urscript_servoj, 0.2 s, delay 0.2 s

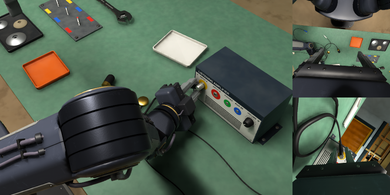R joints 27 47 10 111 -36 -51 41, 614 -231 62, 94 28 -21, 0 61 79, 24. L joints -47 18 8 77 -14 102 55, 309 -10 374, 0 0 -100, 0 100 0, 110. Torso joints 504. Camera 208 -580 690, 36 51 -78, 77 -63 -5
servoj([0.4719, 0.8272, 0.1766, 1.9416, -0.6306, -0.8898, 0.7131]) # right
rq_move(199) # right
servoj([-0.8287, 0.3115, 0.1407, 1.3428, -0.2440, 1.7781, 0.9534]) # left
rq_move(0) # left
set_torso([0.504])

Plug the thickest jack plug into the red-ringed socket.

servoj([0.4728, 0.8246, 0.1769, 1.9434, -0.6316, -0.8884, 0.7151]) # right
rq_move(255) # right
